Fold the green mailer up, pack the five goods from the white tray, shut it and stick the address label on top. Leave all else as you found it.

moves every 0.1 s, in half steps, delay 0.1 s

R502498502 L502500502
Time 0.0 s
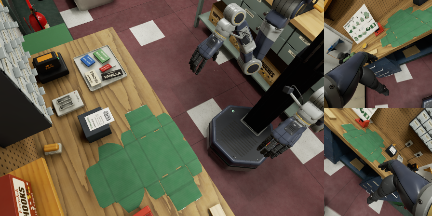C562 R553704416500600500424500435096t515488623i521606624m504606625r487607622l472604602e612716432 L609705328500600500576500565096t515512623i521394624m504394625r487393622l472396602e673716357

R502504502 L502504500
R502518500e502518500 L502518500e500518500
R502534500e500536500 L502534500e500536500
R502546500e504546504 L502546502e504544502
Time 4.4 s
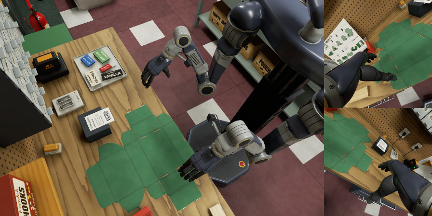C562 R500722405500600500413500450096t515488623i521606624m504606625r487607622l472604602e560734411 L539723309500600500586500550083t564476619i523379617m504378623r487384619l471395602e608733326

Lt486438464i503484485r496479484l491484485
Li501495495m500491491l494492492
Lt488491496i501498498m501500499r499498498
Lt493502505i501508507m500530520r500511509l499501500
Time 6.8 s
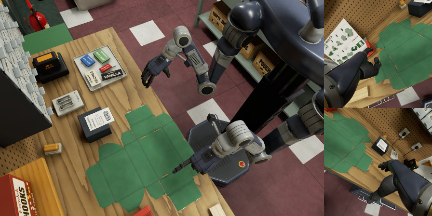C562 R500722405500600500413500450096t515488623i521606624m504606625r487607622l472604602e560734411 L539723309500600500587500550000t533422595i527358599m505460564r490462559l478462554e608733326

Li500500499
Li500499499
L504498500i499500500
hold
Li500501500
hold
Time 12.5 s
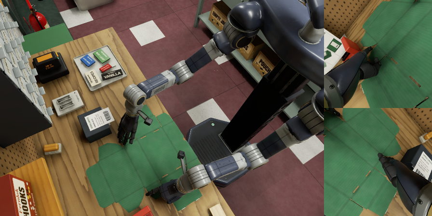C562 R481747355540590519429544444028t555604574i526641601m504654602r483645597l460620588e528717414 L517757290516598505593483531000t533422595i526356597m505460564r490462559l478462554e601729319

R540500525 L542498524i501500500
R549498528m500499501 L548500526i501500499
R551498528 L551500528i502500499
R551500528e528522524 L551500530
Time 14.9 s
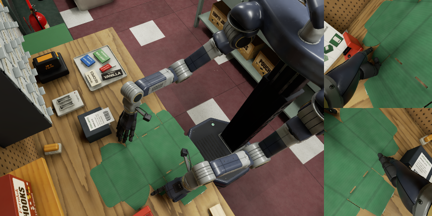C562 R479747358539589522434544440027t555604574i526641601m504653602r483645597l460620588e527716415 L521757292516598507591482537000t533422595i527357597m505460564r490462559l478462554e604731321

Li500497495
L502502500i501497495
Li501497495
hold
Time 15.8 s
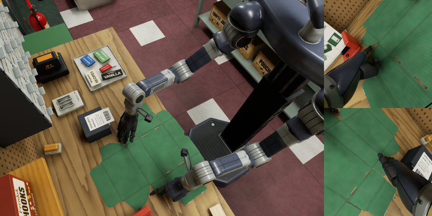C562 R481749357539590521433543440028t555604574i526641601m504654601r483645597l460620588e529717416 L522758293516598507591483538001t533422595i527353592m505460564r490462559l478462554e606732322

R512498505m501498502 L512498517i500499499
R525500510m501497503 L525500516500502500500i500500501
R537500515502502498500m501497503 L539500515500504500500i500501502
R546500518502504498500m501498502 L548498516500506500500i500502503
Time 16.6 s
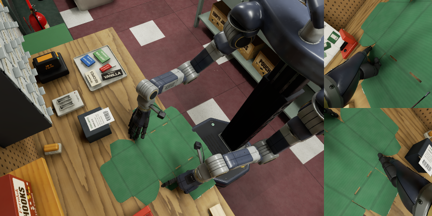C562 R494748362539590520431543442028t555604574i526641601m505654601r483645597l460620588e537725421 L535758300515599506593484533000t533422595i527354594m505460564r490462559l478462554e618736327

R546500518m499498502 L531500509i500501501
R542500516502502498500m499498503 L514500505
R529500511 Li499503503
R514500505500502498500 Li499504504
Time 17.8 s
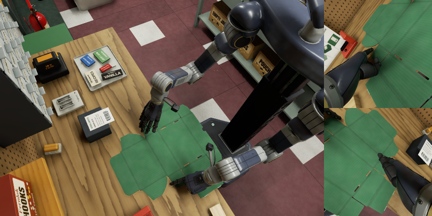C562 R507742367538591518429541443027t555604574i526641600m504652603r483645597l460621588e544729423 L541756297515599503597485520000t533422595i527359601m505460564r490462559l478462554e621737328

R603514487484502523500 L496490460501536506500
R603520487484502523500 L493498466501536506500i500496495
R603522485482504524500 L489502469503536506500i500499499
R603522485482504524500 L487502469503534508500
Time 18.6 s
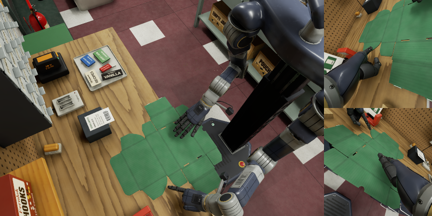C562 R549749360505600493419499441027t555604574i526641600m504653602r483645597l460621588e607731438 L537754280507600501594494467000t533422595i527355596m505460564r490462559l478462554e609731315

R578538495487502517500 L487500471503534506500i500497496
R558546499491500513500 L487502469503536506500
R534550503 L487504469503536506500
R516542505 L489502469503534508500
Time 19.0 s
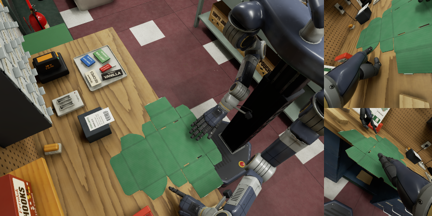C562 R565757358491598484419483444027t555604574i526641600m504653602r483645597l460621588e623716453 L534755274503600502582499443000t533422595i527355595m505460564r490462559l478462554e603726306

R506530503 L489502471503534508500
R502522504 L490500473501532506500
R500520502 L492500477501528506500
R500518502500500500500 L494500482500520504500
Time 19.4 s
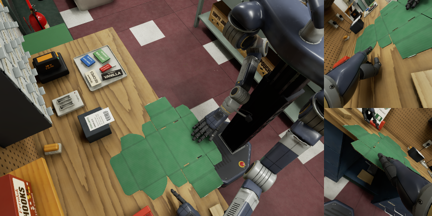C562 R567764358491598483419483444028t555604574i526641600m504653602r483645597l460621588e625714455 L532756267499600503567504426000t533422595i527355595m505460564r490462559l478462554e597718297

R500510502 L497498492500510502500
hold
hold
Rm500498502
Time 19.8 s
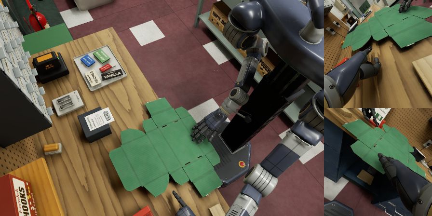C562 R567766358490598483419482444028t555604574i526641600m504654601r483645597l460621588e625714455 L531756264497600504557505418000t533422595i527355595m505460564r490462559l478462554e595714293

hold
Rm500497503
L498500504
hold
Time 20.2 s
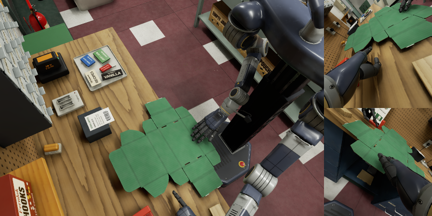C562 R567766359490598483419482444028t555604574i526641600m505654600r483645597l460621588e625714455 L531756264497600504557505418000t533422595i527355595m505460564r490462559l478462554e595714293

Rm499497504
hold
hold
R502504502 L493506513504500502500
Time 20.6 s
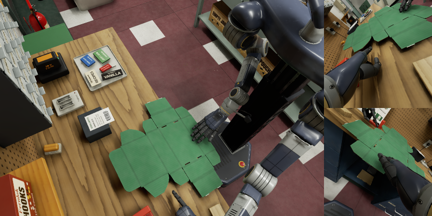C562 R567766359490598483419482444028t555604574i526641600m505654601r483645597l460621588e625714455 L530756264497600504557505418000t533422595i527355595m505460564r490462559l478462554e595714293

R500506502 L486514525508500505500
R500504502 L479516538511500507500
Rm500496504 L476514544513500511500
L470512551517500513500
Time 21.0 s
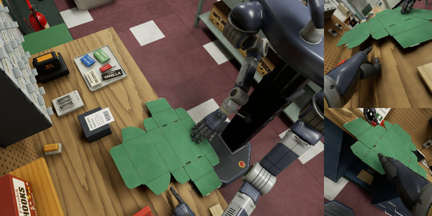C562 R567767358490598483419482444028t555604574i526641600m504654602r483645597l460621588e624714455 L527758269494599509557511419000t533422595i527355595m505460564r490462559l478462554e595715295

L469512553519500512500
Rm499497503 L465508555517500513500
L465504555515500511500
L467502557513500509500
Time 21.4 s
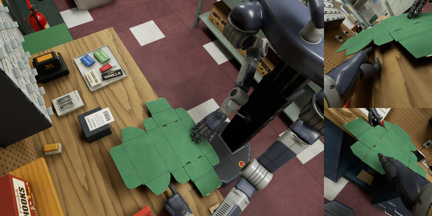C562 R567767358490598483419482444028t555604574i526641600m505653602r483645597l460621588e625714455 L521761279486597521555525421000t533422595i527355595m505460564r490462559l478462554e593716299

Rm499497504 L467502557511500509500
L467502553511498509500
R502498502m500498503 L470500549511500507500
R500484498m500498502 L483498530
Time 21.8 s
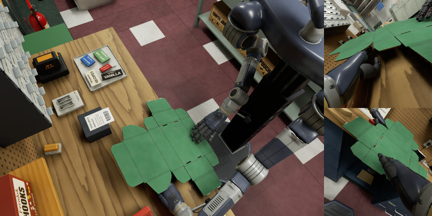C562 R567767359490598483419482444027t555604574i526641600m504652603r483645597l460621588e624714455 L512762293478593531553538424000t533422595i527355595m505460564r490462559l478462554e591718304

R497468494 L495498510
R493460487m500501498
R484460481m500503497
R465464471m500503497
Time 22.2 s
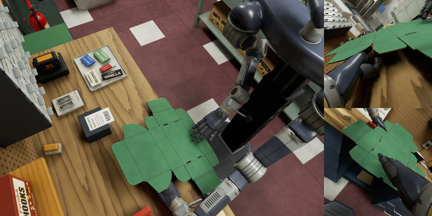C562 R566761357491598483419482444026t555604574i526641600m504651605r483645597l460621588e624715453 L509762297477591533552540425000t533422595i527355595m505460564r490462559l478462554e590718305

R448472462
R442478457
R444482457
R457502468l500502497
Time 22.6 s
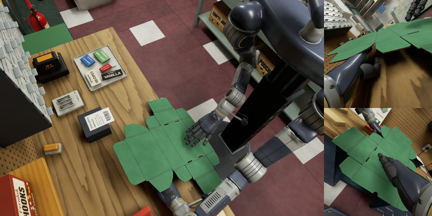C562 R556755349491598483419483444028t555604574i526641600m504653602r483645597l460621588e615726443 L509762297477591533552540425000t533422595i527355595m505460564r490462559l478462554e590718305

R472522480
R489532491
R498536500m500500499
R502536502
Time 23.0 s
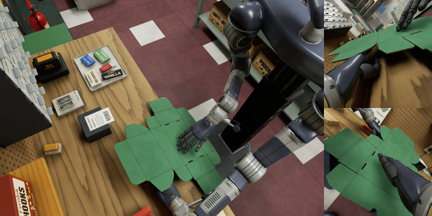C562 R549758343490598483419483443028t555604574i526641600m504654601r483645597l461621588e607731437 L509762297477591533552540425000t533422595i527355595m505460564r490462559l478462554e590718305

R502534502
R502534504m500496506
R504536504i500502497m500495507r499498502
R504528504i500501498m500494508r499497503
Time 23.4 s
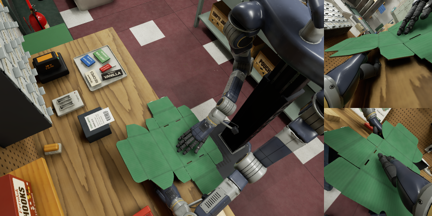C562 R549764343488598481420480444031t555604574i527643598m504658596r483648594l461621588e610729438 L509762297477591533552540425000t533422595i527355595m505460564r490462559l478462554e590718305

Ri500501498m500493508r499496504l499502498
Rr499496505l499502498
Ri501500498m500493508r499497504
Ri501500497l499502496 L504494504
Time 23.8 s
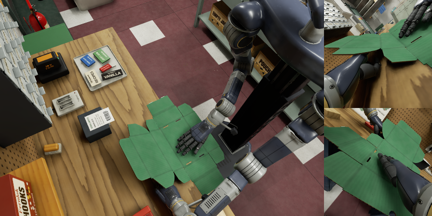C562 R549766343488597481420479444031t555604574i526644597m504656598r482647594l460622586e610729439 L509762297477591533552541425000t533422595i527355595m505460564r490462559l478462554e590718305

Rm500492509r499495506l500502497 L517482509498500500500
Ri500498499r499494507 L529468515496500498500
Ri500499499m500491510l500501498 L536462521496500496500
Ri500501500m500490511r499493507 L538462525496500496500
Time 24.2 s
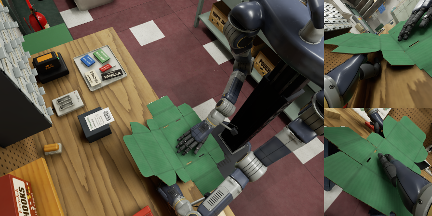C562 R549766343487597481420479444030t555604574i527643595m504656598r482647595l460623586e610729439 L512758298477592532553539425000t533422595i527355595m505460564r490462559l478462554e593721308

Ri500502500r499493508l500501498 L536466525498504498500
Rm501489511 L532472525500508500500
Ri500499502m501489511 L531482527504510502500
Rr500493507 L531488529506514503500i501497496
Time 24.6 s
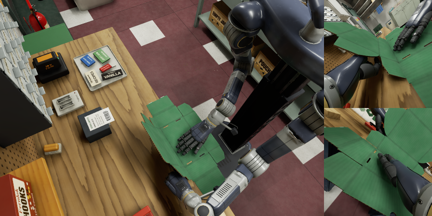C562 R549766343487597481420478444030t555604574i527645595m504655600r482646596l461621587e610729439 L520751303479593531551538423000t533422595i527355595m505460564r490462559l478462554e598726312

Rm500489511 L533496529506516503500i501497495
Rr499493507 L533500527504518504500i502497495
Rm500489511 L532502523496520500500i502497495
L532502519488522497500i503497495
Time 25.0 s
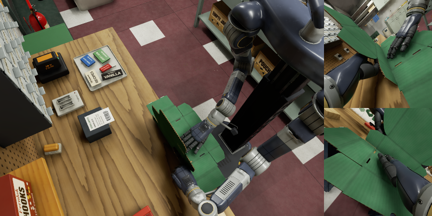C562 R549766343487597481420478444029t555604574i527643596m505654601r483645597l461621587e610729439 L527750309481591538541542419000t532422594i527353593m505460564r490462559l478462554e601728314

Rm500489512 L532504517481520494500i501498497
L531506515477516492500i499500500
L531504513479510492500i498501501
L527502510483504493500i499501501
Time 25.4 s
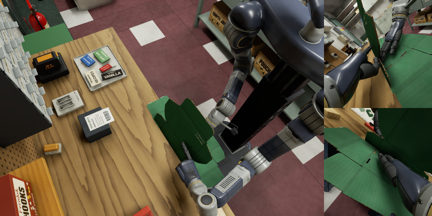C562 R549766343487597481420478444029t555604574i527643596m505654601r482645597l461621587e610729439 L533751312488595530532533411000t532421593i529352591m505460564r490462559l478462554e602729315

Rm500490510 L504500502498498500500
L481498492514494505500i500498497
L464494481521488508500
Rr499495506 L458494476519480508500
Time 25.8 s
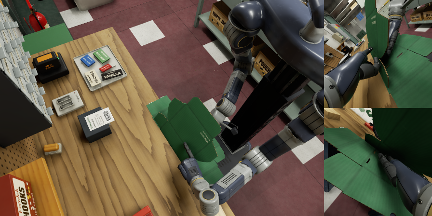C562 R549766343487597481420478444029t555604574i527643596m504654602r482645598l461621587e610729439 L535751312491596527532528409000t533421594i527356596m505460564r490462559l478462554e603729315

Rm500489510 L455496468513474507500
L456502462506472503500
Rm500489511 L462516451502478504500
L467532447502484502500i501497496
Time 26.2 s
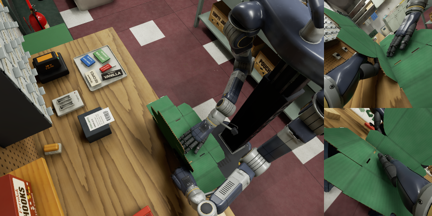C562 R549766343486597481420478444029t555604574i527643596m504654601r482645598l461621587e610729439 L525750306481592534545539420000t533422595i527355595m505460564r490462559l478462554e599727313

L473536448500490502500i501498497
R507510505 L482530451500492502500i500499498
R513492509r500494506 L505514445496492500500i500501502
R521470512 L529500437492492497500i499503504
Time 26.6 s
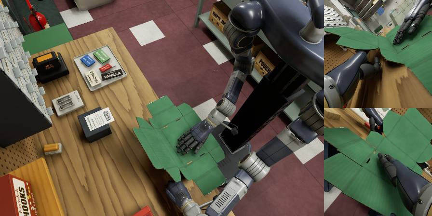C562 R549766343486597481420478444029t555604574i527643596m504654602r482645598l461621587e610729439 L519757296478591534551540424000t533422595i527353593m505460564r490462559l478462554e595722306

R525454514 L546490430489490493500
R520442516500502498500m500493506r500503497 L555486423489490493500
R500436524497504508500m500506495r500505495 L557484423489488493500
R483436530494506519500m500508492r500505495 L556476429489486491500
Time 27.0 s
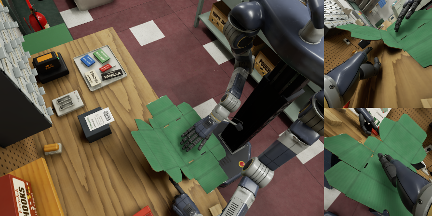C562 R553756346489598482419481444023t555604574i527643596m505643613r482640603l461621587e612728440 L528757278479594526558534426000t533422595i526356597m505460564r490462559l478462554e598721301

R471440535490506527500m500510490 L552460457491478489500
R463444537489506529500 L547442488491470489500
R459446538487508531500 L543434508493468489500
R459446538487508531500 L538430517493468489500
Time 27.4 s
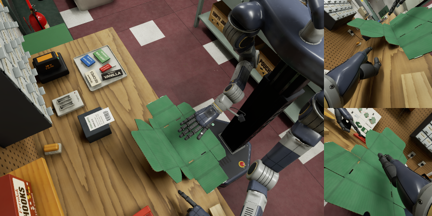C562 R546743352471593476422463450028t555604574i527643596m505652603r482645598l461622587e617724446 L539749268482597517572524435000t533422595i526356597m505460564r490462559l478462554e604724301

R465454533490506527500 L536432519495468488500
R472464525492506521500 L534432519495468490500
R483480514495504512500 L532432519495468490500
L530432521495468490500
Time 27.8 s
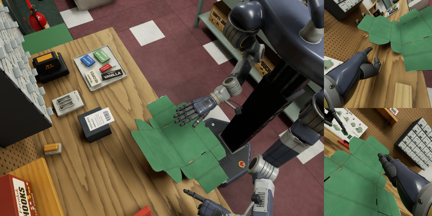C562 R537732359452583471429444457029t555604574i527643596m505653602r482645598l461622587e621719451 L547734271487599508587515454000t533422595i526356597m505460564r490462559l478462554e607728306

R500498502 L528440522495472490500
L522450518495476492500e499498492
L511470511497486494500e503498490
R502500502 L504490504500496498500
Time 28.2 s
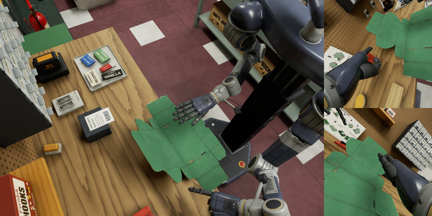C562 R536731359451582471430443458029t555604574i527643596m505653602r482645598l461622587e622719451 L553721275492600502596508474000t533422595i526356597m505460564r490462559l478462554e607728307

hold
hold
hold
hold
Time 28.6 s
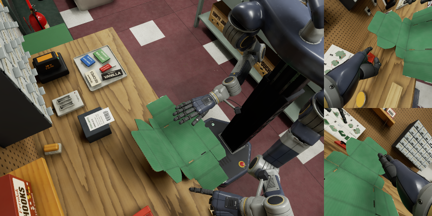C562 R536732359451582471430443458029t555604574i527643596m505653602r482645598l461622587e622718451 L553719275493600502597507476000t533422595i526356597m505460564r490462559l478462554e607728306

hold
R500500504 L502498502
hold
R502500502
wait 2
Rt503498501i499499502l499502498
Rt519481512i498492510m500494506r501498502
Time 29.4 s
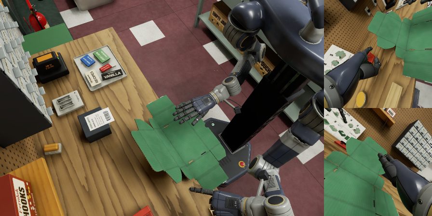C562 R536732359451582471430443458029t555604574i527643596m505653602r482645598l461622587e622718451 L554719275493600502597507476000t533422595i526356597m505460564r490462559l478462554e607727306

Rt522453530i496478520m500481515r502492508l501499501
Rt501424545i495468524m499468519r504478517l505495506
Rt458410540i496476516m499468515r504475517l509487513
Rt442427522i498483508m500472508r503474514l510485514
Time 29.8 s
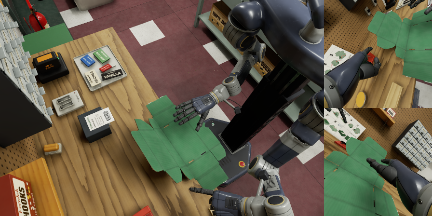C562 R536732359451582471430443458051t577562602i523623616m504634617r484636607l462621588e622718451 L554719275493600502597507476000t533422595i526356597m505460564r490462559l478462554e607727306

Rt455457505r502483507
Rt482480497r501489504l503493505
Rt491493498
Rt495497499
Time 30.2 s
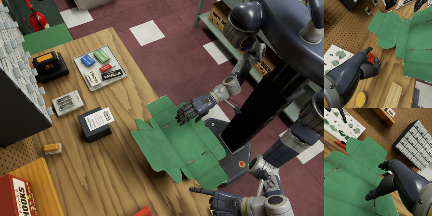C562 R536732359451582471430443458096t520491624i521606624m504607625r488609621l471605602e622718451 L554719275493600502597507476000t533422595i526356597m505460564r490462559l478462554e607728306

Lt500504506i500504504m500501502
Lt499522520i499514514m500502517
Lt491558531i498523520m500480548r500499503l500500501
Lt487574524i498530521m500451556l500500503
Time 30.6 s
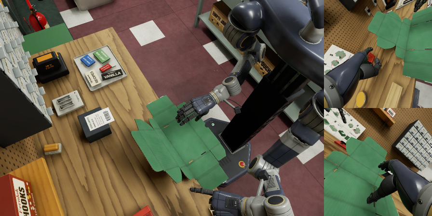C562 R536732359451582471430443458096t515488623i521606624m504607625r488607621l472604603e622718451 L554719275493600502597507476001t533427602i526361602m505462569r490462559l478462554e607728306

Lt486566509i499522513m501439541r500498506l501500503
Lt489541497i499516507m501456514
Li499507503m501476501
Lm500488499l500499501
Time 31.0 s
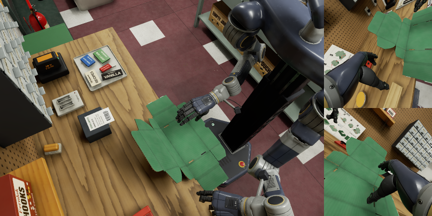C562 R536732359451582471430443458096t515488623i521606624m504607625r488607621l472604603e622718451 L554719275493600502597507475092t518505625i524391623m506406626r490460565l479462557e607728306

Li500501501r500500501
Lm500497500 B498499500
Ll500499501 B490496500
B476492500
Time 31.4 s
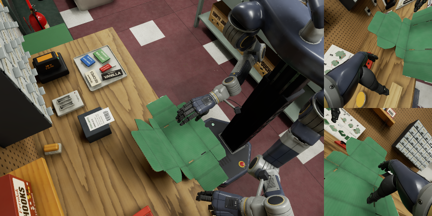C562 R537732359451582471430443458096t515488623i521606624m504607625r488607621l472604603e622718451 L554720275493600502597507476096t516512623i524394624m506394625r490460566l479462558e607727306

B462487501
B452484501
B447482501
B449483500
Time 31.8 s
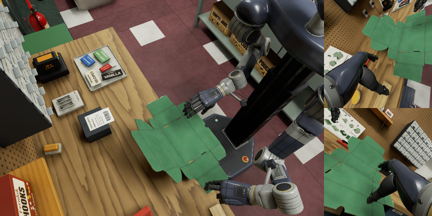C562 R547732371451582471430443458096t515488623i521606624m504607625r488607621l472604603e633717464 L564719286493600502597507476096t515512623i524394624m506394625r490460566l478461559e618728318

B457485501
B468489501
B482494500
hold
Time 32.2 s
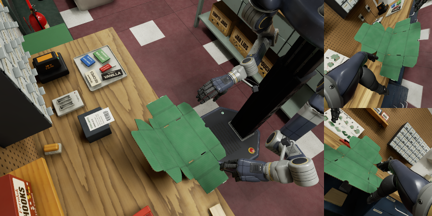C562 R561731387451582470430442458096t515488623i521606624m504607625r488607621l472604603e645718478 L579719303493600501597507476096t515512623i524394624m506394625r490460566l478461559e631728333

hold
hold
hold
hold
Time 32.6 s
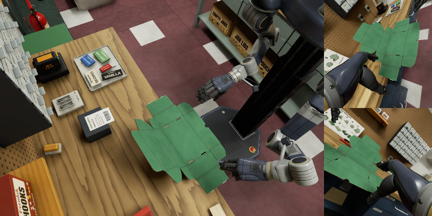C562 R561732387451582471430443458096t515488623i521606624m504607625r488607621l472604603e646718479 L578720302493600502597507476096t515512623i524394624m506394625r490460566l478461559e632727334

hold
hold
hold
hold
